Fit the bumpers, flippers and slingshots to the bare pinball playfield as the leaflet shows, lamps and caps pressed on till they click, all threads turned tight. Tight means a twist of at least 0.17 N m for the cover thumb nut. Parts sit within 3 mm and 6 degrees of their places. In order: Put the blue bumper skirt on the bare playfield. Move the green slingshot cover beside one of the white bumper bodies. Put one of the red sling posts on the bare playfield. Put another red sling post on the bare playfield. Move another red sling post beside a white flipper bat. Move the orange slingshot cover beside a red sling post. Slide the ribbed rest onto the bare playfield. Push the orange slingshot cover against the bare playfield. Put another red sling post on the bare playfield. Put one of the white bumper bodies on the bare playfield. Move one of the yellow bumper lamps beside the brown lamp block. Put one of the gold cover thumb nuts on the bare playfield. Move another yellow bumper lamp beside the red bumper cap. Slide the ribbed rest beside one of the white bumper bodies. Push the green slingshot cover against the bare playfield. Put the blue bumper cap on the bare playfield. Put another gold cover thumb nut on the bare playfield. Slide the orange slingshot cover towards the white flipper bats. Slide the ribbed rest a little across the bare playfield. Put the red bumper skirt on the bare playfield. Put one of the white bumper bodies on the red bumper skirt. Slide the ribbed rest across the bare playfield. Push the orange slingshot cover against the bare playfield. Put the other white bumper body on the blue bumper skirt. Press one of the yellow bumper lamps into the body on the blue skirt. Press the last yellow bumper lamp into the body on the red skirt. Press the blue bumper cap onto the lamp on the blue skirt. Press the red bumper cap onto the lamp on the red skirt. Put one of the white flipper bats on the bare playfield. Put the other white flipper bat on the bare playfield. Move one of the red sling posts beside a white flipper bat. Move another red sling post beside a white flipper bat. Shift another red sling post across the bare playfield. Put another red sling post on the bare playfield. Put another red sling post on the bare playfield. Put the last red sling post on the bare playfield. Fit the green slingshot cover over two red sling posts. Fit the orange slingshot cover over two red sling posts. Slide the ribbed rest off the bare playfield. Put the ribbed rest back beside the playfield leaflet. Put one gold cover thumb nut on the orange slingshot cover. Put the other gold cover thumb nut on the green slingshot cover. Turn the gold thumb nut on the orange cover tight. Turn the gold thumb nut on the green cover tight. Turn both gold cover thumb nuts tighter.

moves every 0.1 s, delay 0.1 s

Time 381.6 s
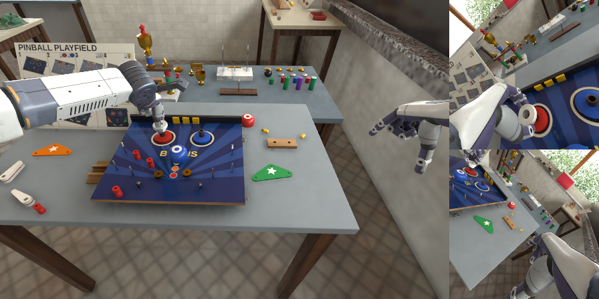C544 R591581334500600500470500595072t515488623i515606623m506543575r490540566l479539559e635576251 L450608391500600500522500402039t515481624i524427625m506427625r490457556l478458551e408543300 E487544

L500510500
L500510500
L500509500
L500507500
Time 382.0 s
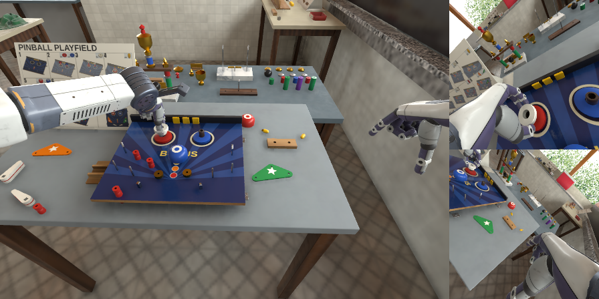C544 R591581334500600500470500595072t515488623i515606623m506543575r490540566l479539559e635576251 L450611391500600500522500402039t515481624i524427625m506427625r490457556l478458551e408545300 E487544

L500504500
hold
hold
hold
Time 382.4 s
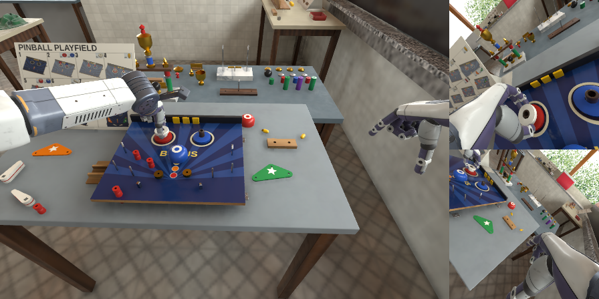C544 R591581334500600500470500595072t515488623i515606623m506543575r490540566l479539559e635576251 L450613391500600500522500402039t515481624i524427625m506427625r490457556l478458551e408546301 E487544

hold
Lt501489498i499506499m500505498
Lt500496500i500502500m500502500
Lt500501500i500499500m500499500
Lt500503500i500497500m500497500
Lt500505500i500495500m500495500
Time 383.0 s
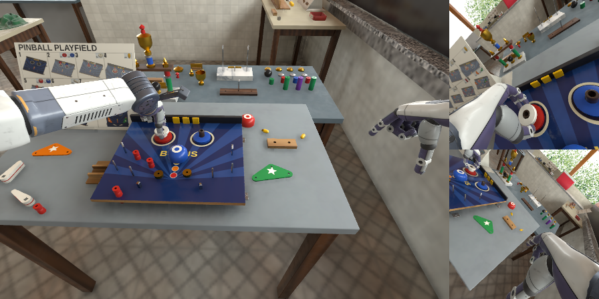C544 R591581334500600500470500595072t515488623i515606623m506543575r490540566l479539559e635576251 L450613391500600500522500402042t515483625i524426626m506426625r490457556l478458551e408546301 E487544

Lt500507500i500493500m500492500r500500503l500502503
Lt500504500r500501504l501503505
Lt500501500i500497500m500497500r500502507l501503505
Lr500501504l501501504
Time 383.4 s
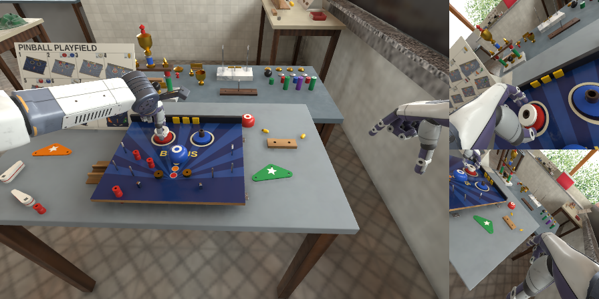C544 R591581334500600500470500595072t515488623i515606623m506543575r490540566l479539559e635576251 L450613391500600500522500402055t515489624i524419626m506419625r490458559l478460554e408546301 E487544

Lr500499503l500500504
Lr500500502
L500496500r500500502
L500491500e501492500
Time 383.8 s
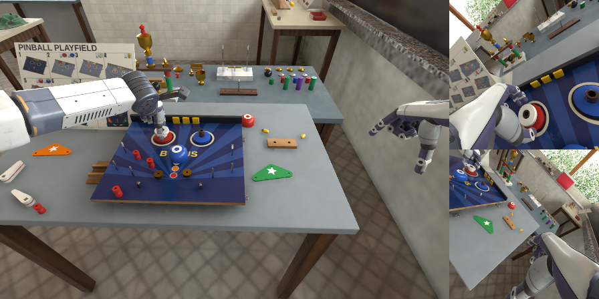C544 R591581334500600500470500595072t515488623i515606623m506543575r490540566l479539559e635576251 L450613391500600500522500402055t515488625i524419626m506419625r490459564l478461559e408546301 E487544

L500483500r500501501
L500478500r500501501
L500480500
L500485500r500500501
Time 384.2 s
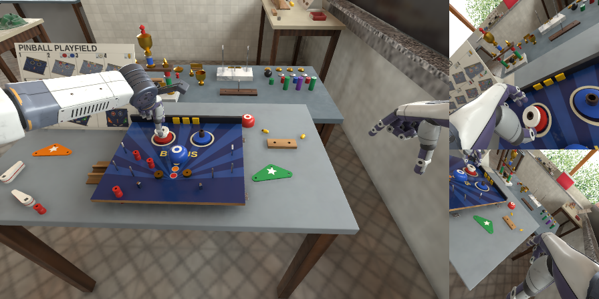C544 R591581334500600500470500595072t515488623i515606623m506543575r490540566l479539559e635576251 L450606391500600501522501402055t515488625i524419626m506419625r490460565l478461559e408542300 E487544

hold
hold
L500500500
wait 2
B501501500
B502506499
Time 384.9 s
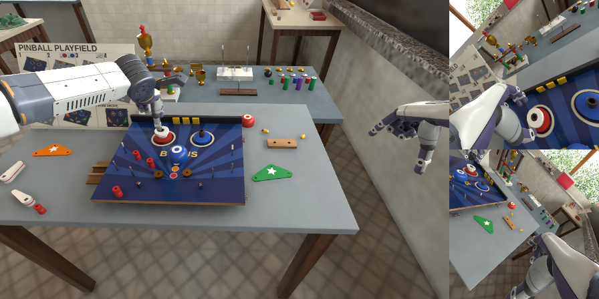C544 R591581334500600500470500595072t515488623i515606623m506543575r490540566l479539559e635576251 L450603391500600500522500402055t515488625i524419626m506419625r490460566l478461559e407541300 E487544

L500500501 B504519498
B508534496
B513547495
B514556494
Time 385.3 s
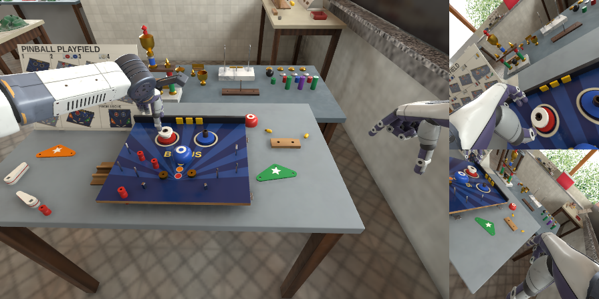C544 R591582334499600500470500595072t515488623i515606623m506543575r490540566l479539559e631576251 L450603392500600501522501402055t515488625i524419626m506419625r490460566l478461559e404541301 E487544

B514559494
B514556494
B512549495
B508537496
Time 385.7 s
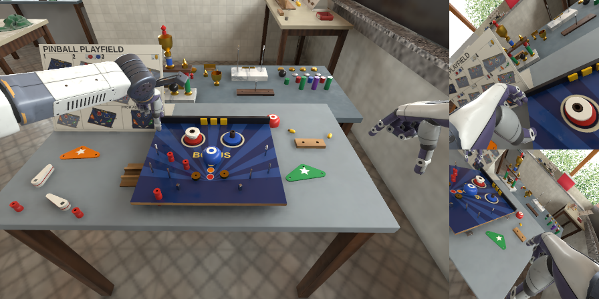C544 R591581334500600500470500595072t515488623i515606623m506543575r490540566l479539559e636576251 L450604392500600500522500402055t515488625i524419626m506419625r490460566l478461559e408541300 E487544

L502500500 B505522498
hold
hold
hold
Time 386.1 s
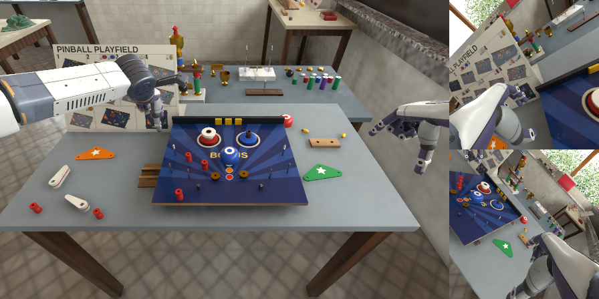C544 R591581334500600500470500595072t515488623i515606623m506543575r490540566l479539559e636576251 L450604392501600500522500402055t515488625i524419626m506419625r490460566l478461559e409541300 E487544

hold
hold
hold
hold
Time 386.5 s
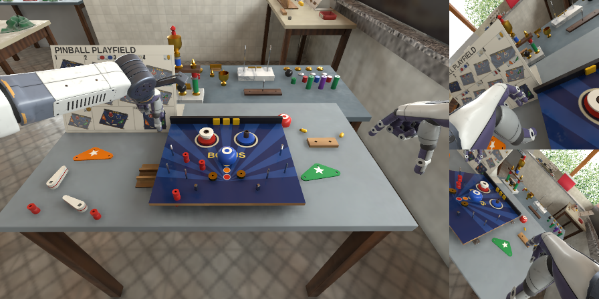C544 R591581334500600500470500595072t515488623i515606623m506543575r490540566l479539559e636576251 L450604391500600500522500402055t515488625i524419626m506419625r490460566l478461559e408541300 E487544

hold
hold
hold
hold
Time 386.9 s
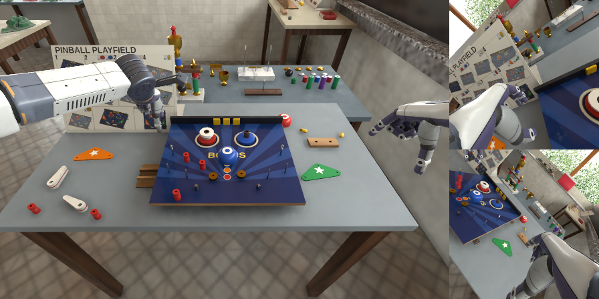C544 R591581334500600500470500595072t515488623i515606623m506543575r490540566l479539559e635576251 L450603391500600500522500402055t515488625i524419626m506419625r490460566l478461559e408541300 E487544

hold
Lt500503501i499496501m500506498
Lt500511501i496488501m499522487
Lt500518499i494481499m499533469
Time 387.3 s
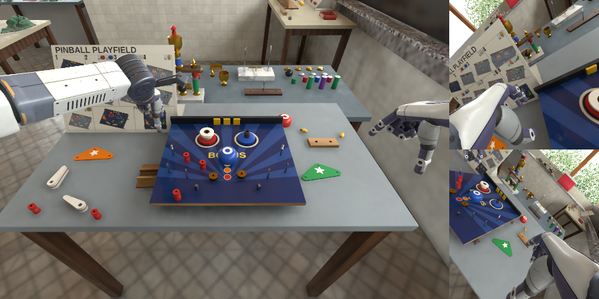C544 R591581334500600500470500595072t515488623i515606623m506543575r490540566l479539559e635576251 L450603391500600500522500402057t515492625i523413627m505428621r490460566l478461559e408541300 E487544

Lt500520498i494482498m500527460
Li495488497m501515468
Li498495499
Li498498499m501502493
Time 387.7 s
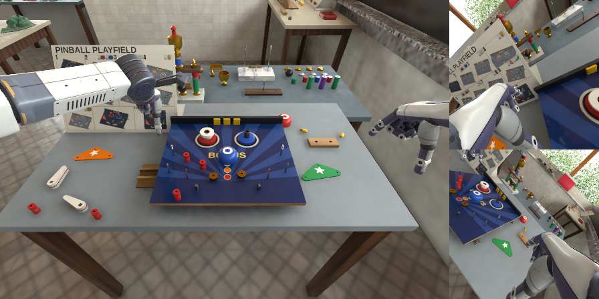C544 R591581334500600500470500595072t515488623i515606623m506543575r490540566l479539559e635576251 L450603391500600500522500402072t515512623i516394624m506456580r490460566l478461559e408541300 E487544

Li499500500m500500495
Lm500500496
hold
L498500496500501498500t500484501i500512501
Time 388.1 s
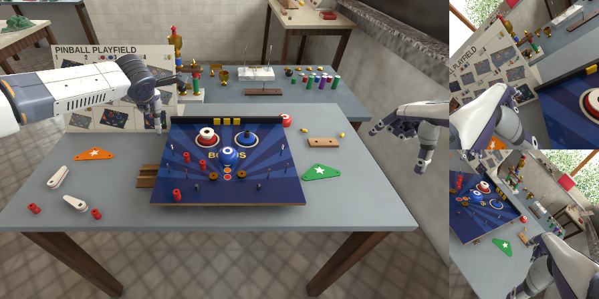C544 R591581334500600500470500595072t515488623i515606623m506543575r490540566l479539559e635576251 L450604391500600500522500402071t515511623i515395624m506457575r490460566l478461559e408541300 E487544

L493500490501502494500i500511502
L484500479502503487500t500486501i500513501
L474501467502505480500t500488500i500512500
L468502456503508474500t500493500
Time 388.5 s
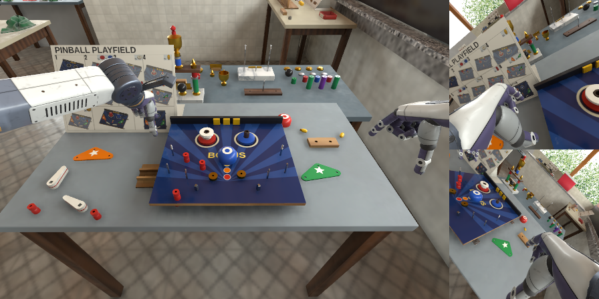C544 R591581334499600500470500595072t515488623i515606623m506543575r490540566l479539559e635576251 L444604382519598502516499401042t515492625i515414626m506457574r490459566l478461559e394543292 E487544

L465502451503509470500t500494500i500509500e433524438
L467504451503509468500t500496500i500504500e443529436
L470507457503510467500t500499500i500501500
L475518465504508473500t501494499i501505499m500500499r500500499
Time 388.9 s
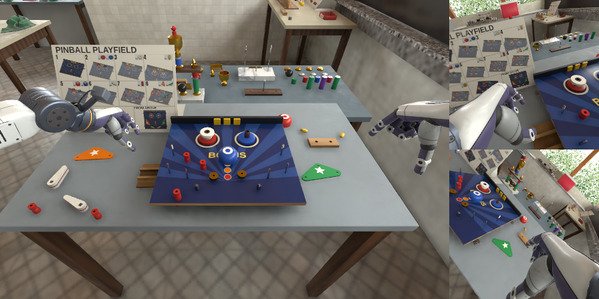C544 R591581334499600500470500595072t515488623i515606623m506543575r490540566l479539559e635576251 L434605366553585501505498400035t515487624i515419626m506457574r490460566l478461559e371554269 E487544

L480532476503504484500t501500500i500502500r500501500
L489538485t500494499i500508499m500500498r500500499l501500499
L496532493t500501500i500499500m500500501r500500501l501500501
L499519498i500498500m500500501
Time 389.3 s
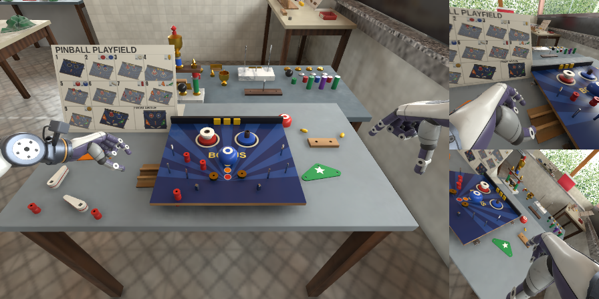C544 R591581334500600500470500595072t515488623i515606623m506543575r490540566l479539559e635576251 L429617359565576501501500400029t515484624i515424625m506457574r490460566l479461559e367565260 E487544

L500509500l500500501
hold
hold
hold
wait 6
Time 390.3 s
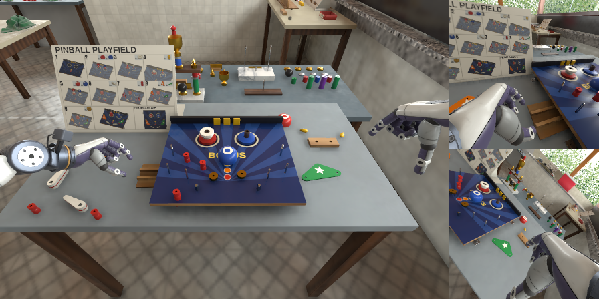C544 R591581334500600500470500595072t515488623i515606623m506543575r490540566l479539559e635576251 L429619359565576501501500400032t515486624i515421625m506457574r490460566l479461560e367566260 E487544

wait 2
L503505500
L507510501
L511517502e505502510
L513520502500500501500e506503511
L514519501
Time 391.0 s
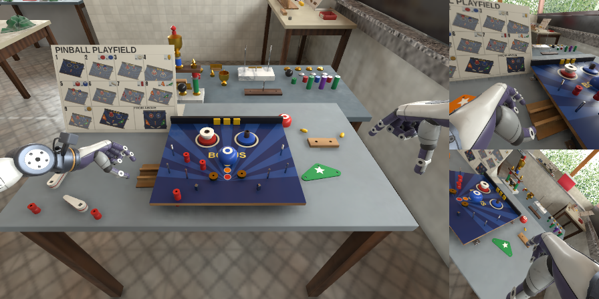C544 R591581334500600500470500595072t515488623i515606623m506543575r490540566l479539559e635576251 L433624360564577501501500400032t515486624i515421625m506457574r490460566l479461560e369567263 E487544

L512515500
L510511500
L508506500
L505503500
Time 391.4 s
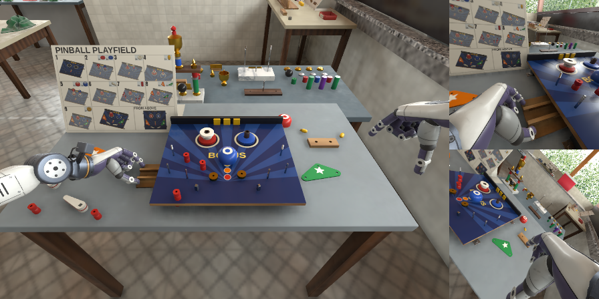C544 R591581334500600500470500595072t515488623i515606623m506543575r490540566l479539559e635576251 L437629360564577501501500400032t516486624i515421625m506457574r490460566l479461560e370568265 E487544

L503503500t499500500
hold
Lt498500500i499499500
hold
Lt498496500i500503500
Lt499495500i500505500
